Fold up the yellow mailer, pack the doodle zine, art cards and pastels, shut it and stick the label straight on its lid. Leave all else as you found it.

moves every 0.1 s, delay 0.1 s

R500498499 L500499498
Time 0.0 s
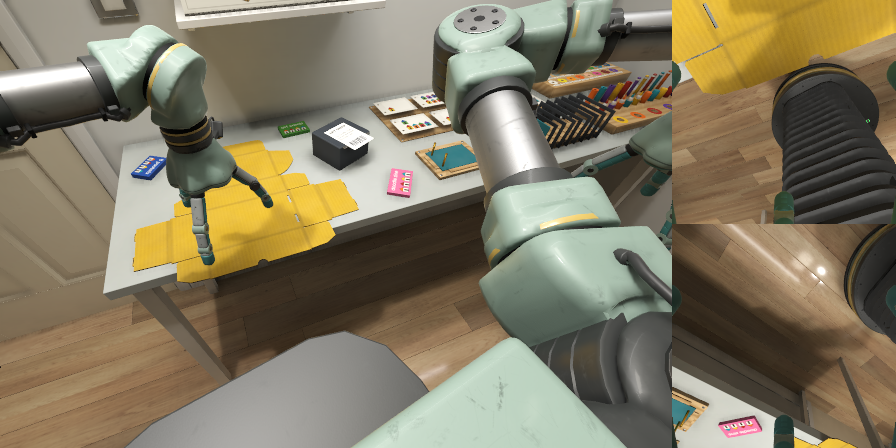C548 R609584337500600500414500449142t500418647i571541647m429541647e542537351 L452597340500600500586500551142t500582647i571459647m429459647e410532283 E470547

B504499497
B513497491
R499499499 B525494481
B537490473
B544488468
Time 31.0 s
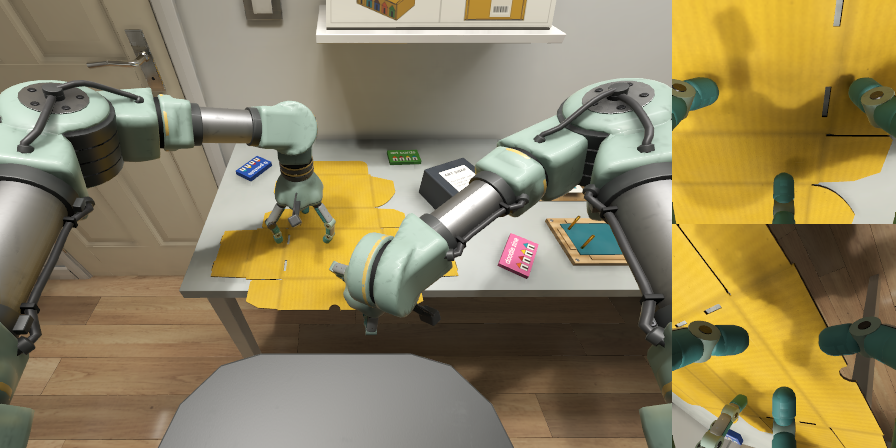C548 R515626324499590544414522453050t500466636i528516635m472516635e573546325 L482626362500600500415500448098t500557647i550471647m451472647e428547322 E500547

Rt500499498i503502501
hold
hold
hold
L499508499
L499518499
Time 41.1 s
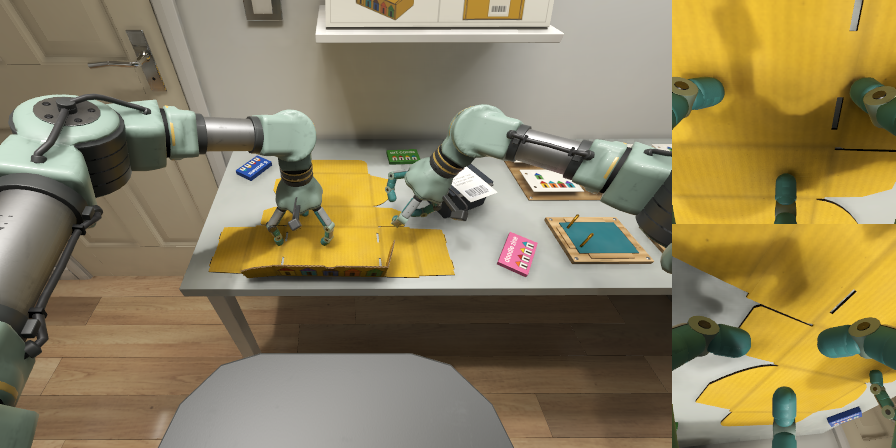C547 R535624375462592513408463489049t500467634i528516633m472516633e603563315 L482630365500600501415501448097t500558646i548475645m450473646e428551324 E500547

hold
hold
hold
R498506500500501500500
R496511500e497502501
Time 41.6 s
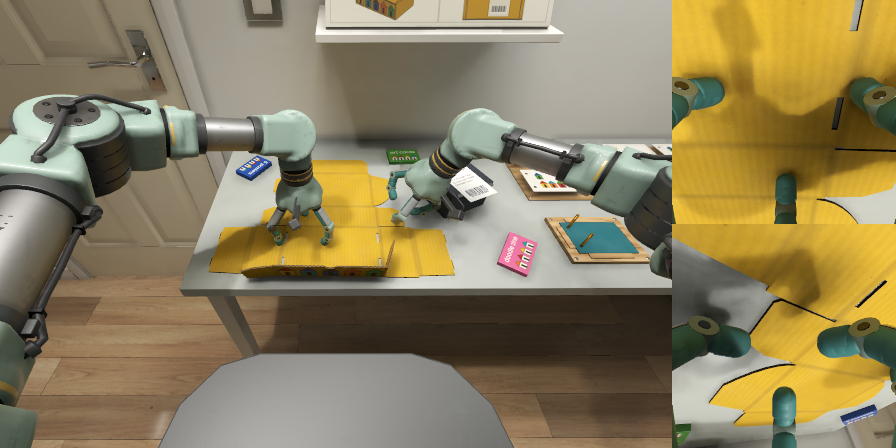C547 R536626378462591515407463491049t500467634i528516633m472516633e602564315 L482630365500600501415501448096t500558646i548475645m450473646e428551324 E500547

R495516499500502500500e496506501
R494517499
R493514499500502500500
R491509500
R490506500
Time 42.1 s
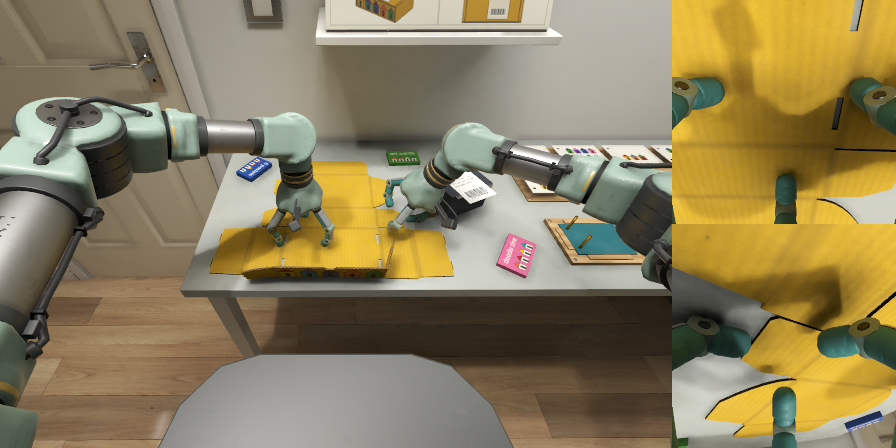C547 R534631378463591516407463493049t500467633i528516633m472516633e601567316 L482631365500600501415501448096t500558646i548475645m450473646e428551324 E500547

R488505500
R490504500
R492502500t500501500
R492497499
R490490499t500503501
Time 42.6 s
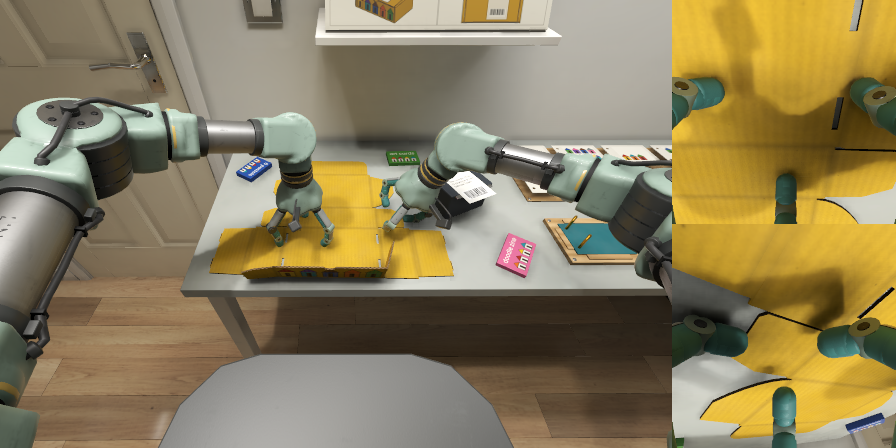C547 R532632378464592517407465493051t500465633i528516633m472516633e599567317 L481631365500600501415501448097t500558646i548475645m450474646e428551324 E500547

R487483500
R483477500t500506500
R476473500500500501500t500508498
R468473500500499500500t500511497
R457477501500499500500t500514495
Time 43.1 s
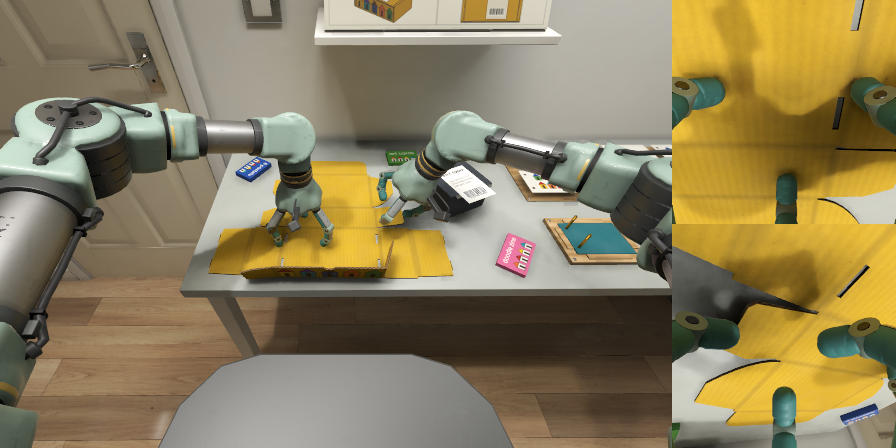C547 R529625378464592516407465494055t500458637i528516633m472516633e598563318 L481631365500600501415501448097t500559646i548476645m450474645e427551324 E500547

R447484501500499500500t500513497
R442495500500499503500t500514497i495497498m505497498
R444511499499498506500i494497498
R461520499499499507500i494496497m506496497
R475519501500499509500t500498501i497498499
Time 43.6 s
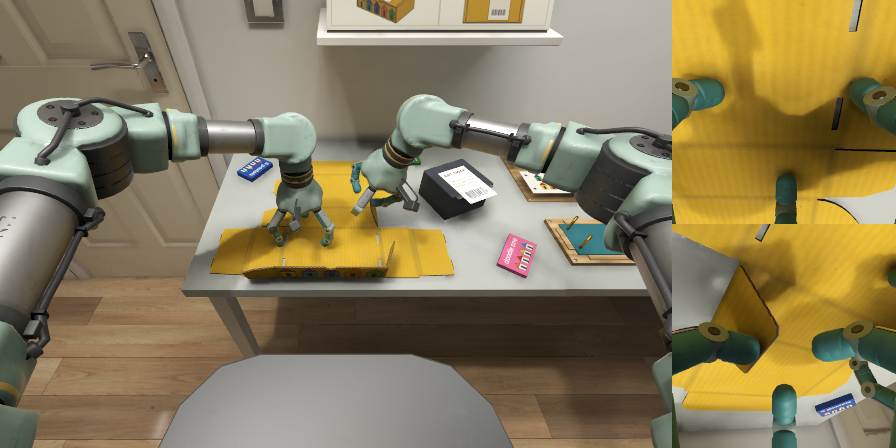C547 R513621377464592516407465493039t500473632i524514632m476514632e588559323 L482631365501600501415501448096t500558646i548475645m450473645e429551324 E500547

R483520500500499507500t500501499i498499499
R487523500500499506500t500505498i495497499m505497499e494518500
R490519500t500505499i495497499e495513500
R495511501
R500498500500500500500t500501500i499500500m500500501
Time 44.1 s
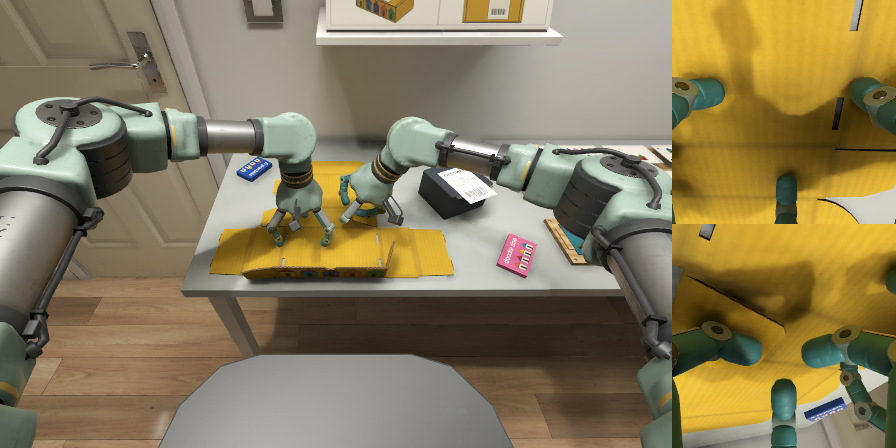C547 R506628377457589516410457492028t500476630i518510630m482510630e585566323 L482631365500600501415501448096t500558646i548475645m450474645e428551324 E500547

R505488500500500498500t500496502i505503502m495503502
R510481500500501496500t500493502i509505503m491505503
R515478500500501495500t500495502i507504502m494504502
R524478500500501494500t500493502i507504502m494504502
R533477499500501493500t500494502m496502501
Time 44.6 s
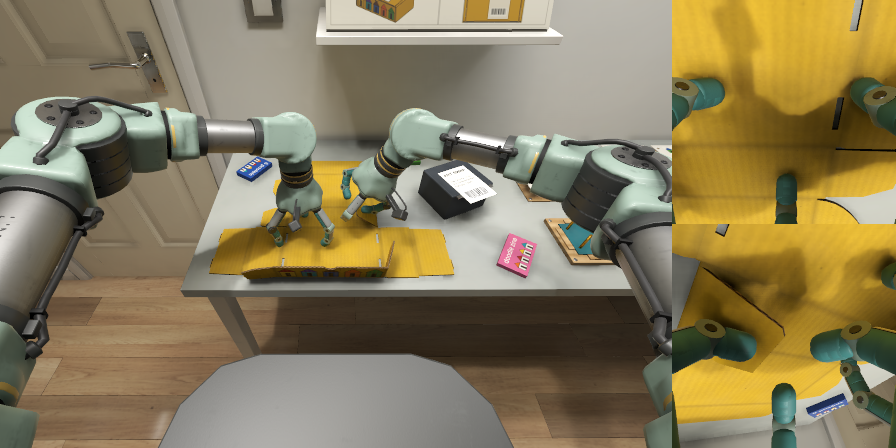C547 R509623377460590516409460492041t500471632i525514632m475514632e586563323 L482631365500600501415501448096t500558646i548475645m450474645e428551324 E500547

R541476494499501494500t500496501
R546475488498501496500t500500499
R550479479496500498500t500501499
R553487471494500500500
R555497466492500501500
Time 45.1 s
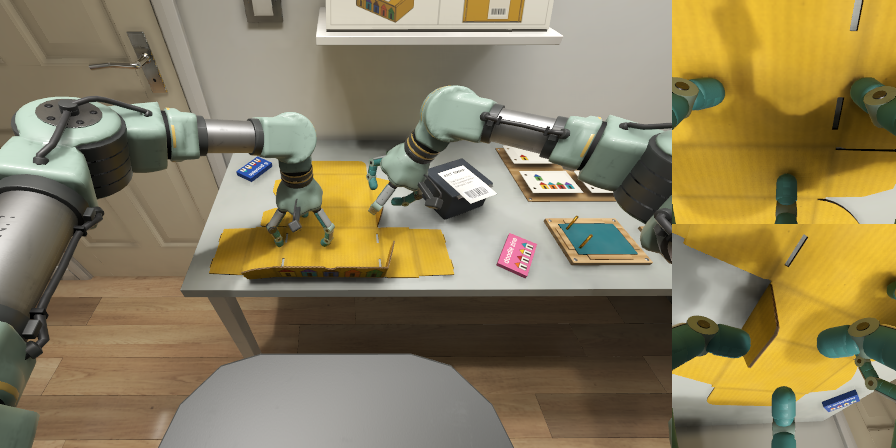C547 R525615373465593515406466494049t500467633i528516633m472516633e596556319 L482631365500600501415501448097t500558646i548475645m450474645e428551324 E500547

R555506463492500501500
R554515463492500502500
R552523463492500502500
R548530464492500502500
R543534467492499501500e530514470
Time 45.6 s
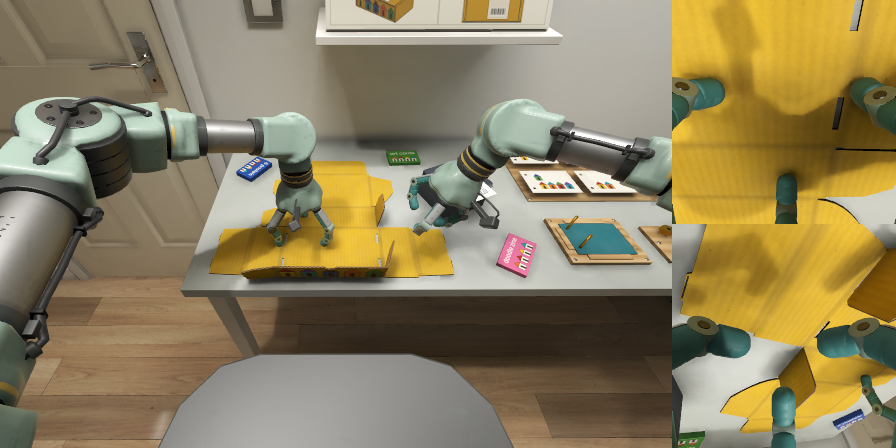C547 R546618360463593506407463498049t500467633i528516633m472516633e614557308 L481631365500600501415501448097t500558646i548475645m450474645e428551324 E500547

R530527476494499501500
R517517486
R506508494498500500500
R501503499
hold
